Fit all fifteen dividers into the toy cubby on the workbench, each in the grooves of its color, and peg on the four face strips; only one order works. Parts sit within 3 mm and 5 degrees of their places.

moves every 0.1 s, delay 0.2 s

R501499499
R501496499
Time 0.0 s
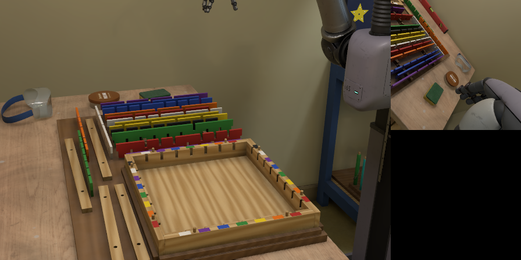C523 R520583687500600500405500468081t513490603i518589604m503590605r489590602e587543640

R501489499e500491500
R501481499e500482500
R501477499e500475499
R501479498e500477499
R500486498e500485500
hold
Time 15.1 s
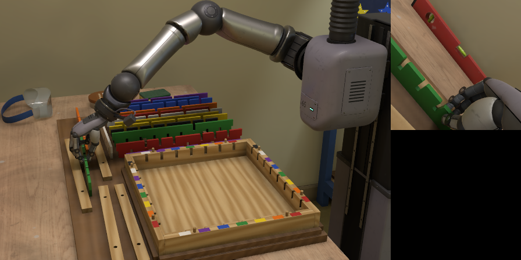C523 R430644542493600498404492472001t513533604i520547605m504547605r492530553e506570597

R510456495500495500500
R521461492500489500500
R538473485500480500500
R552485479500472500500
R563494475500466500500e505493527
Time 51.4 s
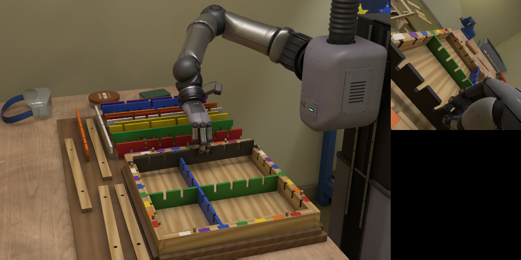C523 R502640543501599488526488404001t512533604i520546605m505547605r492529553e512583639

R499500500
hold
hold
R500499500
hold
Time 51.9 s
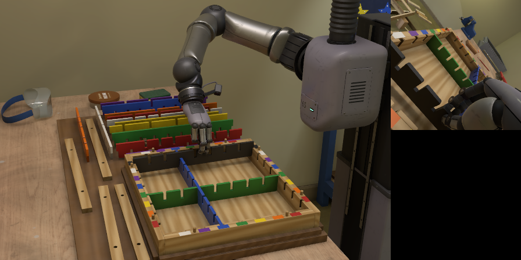C523 R502641543500599488526488404001t512533604i520546605m505547605r492529553e513583639

hold
R501501499
R501503499
R502505499
R502506499
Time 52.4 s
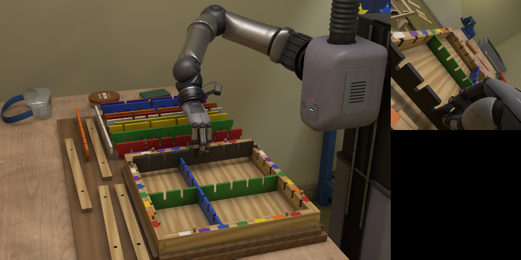C523 R502641543500599488526488404001t512533604i520546605m505547605r492529553e513583639

R501506499
R501506499
R501506499
R501504499
R501503499
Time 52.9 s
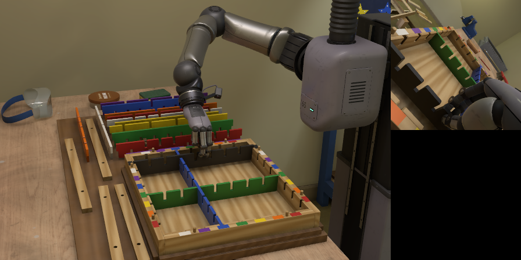C523 R502643543500599488526488404001t512533604i520546605m505547605r492529553e512584639

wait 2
Rt502514494i498493497m500493497
Rt501505498i499498499m500498499
Rt500499500i500501500m500501500
Rt500498500i500502500m500502500
Rt500497500i500503500m500503500
Rt500497500i500504500m500504500
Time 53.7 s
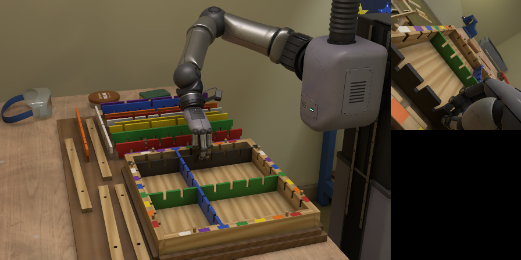C523 R502644543500599488526488404004t512531604i520548605m505548605r492529553e512584639

Ri500503500m500502500
Rt500498500r500502501
Rr500503502
Rt501499500
R501498499r499502502
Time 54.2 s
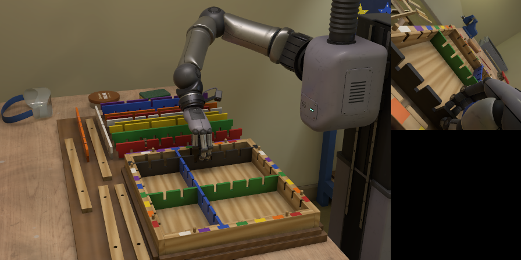C523 R502645543500599488526488404011t512528604i520551605m505551605r492530553e512584639

R501489499r499502501
R500479501
R494472511r500501500
R488472523501500500500e513501520
R480480537502500499500m500501500
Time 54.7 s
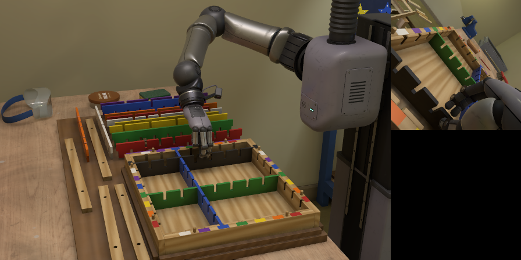C523 R502640543500599488526488404011t513527604i520552605m505551605r491534555e513582640

R476489547503499499500
R473497552503499498500
R474502550503499499500
R480507538503499499500
R487510525
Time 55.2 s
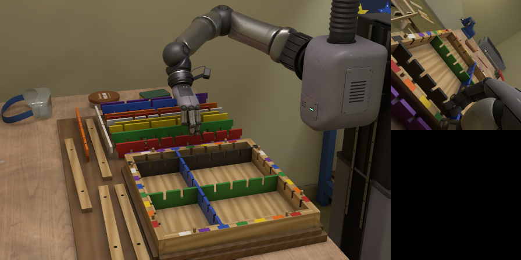C523 R493634561502600490527490404012t513527604i520552605m505552605r491534555e521586651

R493509512
R498505505
hold
hold
hold
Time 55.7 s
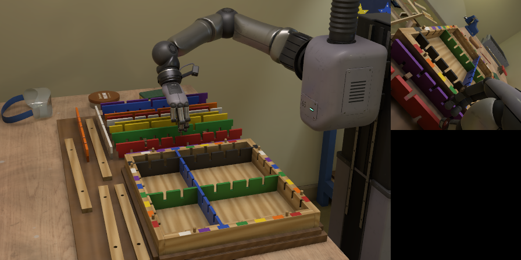C523 R489637570503600492528492404012t513527604i520552605m505552605r491534555e523587653

hold
R499508498
R499516498
R499520498
R500518499
R501511499
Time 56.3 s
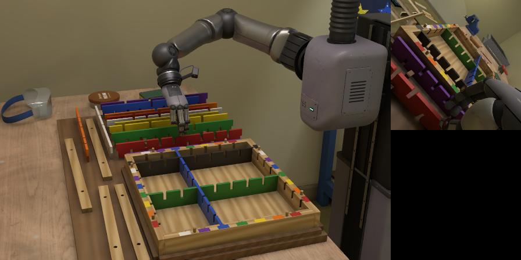C523 R488641570502600492528492404012t513527604i520552605m505552605r491534555e522588653

R501505499
hold
hold
Rt500504500i500496500m500496500
Rt500505500i500495500m500495500
Ri500495500m500495500
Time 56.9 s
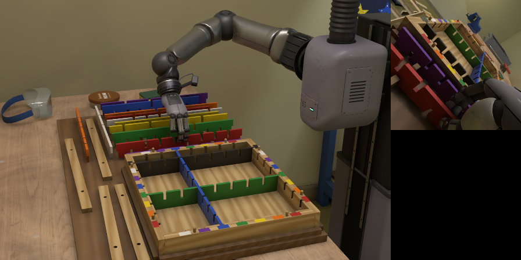C523 R488645570502600493528492404012t513527604i520551605m505552605r491534555e522589652

Rt500504500i500495500m500495500
Rt500499500i500498500m500495500
Rt500507497i499497498m500497498
Rt501515494i498494497m499495496r500500498
Rt502522491i498492496m499493495
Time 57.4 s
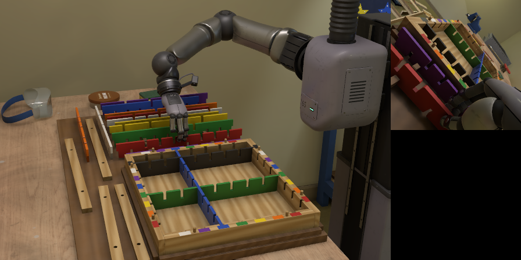C523 R488644570502600492528492404004t513530605i520546606m506546606r491534555e522589652

Rt502520492r500500497
hold
Rt502518493m499492496r500500498
Rr500500498
hold
Rr500500498
hold
